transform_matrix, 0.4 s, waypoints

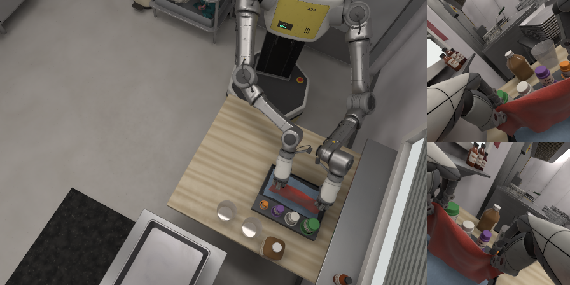R 822 108 163, 21 9 -97, 98 -10 20, 1, tips 17 39 134, 26 54 136, 6 58 136, -11 51 132. L 862 282 163, 16 7 -98, -98 11 -16, 0, tips 17 -41 134, 25 -58 136, 6 -57 137, -11 -51 132. Base. Camera 1263 -148 1578, -36 -5 -93, -25 97 4
right matrix: 0.082 0.975 0.207 0.822 0.991 -0.101 0.085 0.108 0.104 0.198 -0.975 0.163; gripper: 0.001; thumb: 0.017 0.039 0.134; index: 0.026 0.054 0.136; middle: 0.006 0.058 0.136; ring: -0.011 0.051 0.132
left matrix: -0.096 -0.982 0.163 0.862 -0.992 0.108 0.068 0.282 -0.085 -0.155 -0.984 0.163; gripper: 0.000; thumb: 0.017 -0.041 0.134; index: 0.025 -0.058 0.136; middle: 0.006 -0.057 0.137; ring: -0.011 -0.051 0.132
base: 0.000 0.000 0.000

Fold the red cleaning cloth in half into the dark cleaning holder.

right matrix: 0.068 0.963 0.262 0.850 0.992 -0.093 0.084 0.099 0.105 0.254 -0.961 0.122; gripper: 0.000; thumb: 0.019 0.057 0.127; index: 0.022 0.043 0.131; middle: 0.007 0.053 0.133
left matrix: -0.078 -0.972 0.221 0.889 -0.993 0.094 0.067 0.274 -0.086 -0.215 -0.973 0.121; thumb: 0.019 -0.060 0.128; index: 0.023 -0.047 0.131; middle: 0.006 -0.049 0.133; ring: -0.011 -0.052 0.131
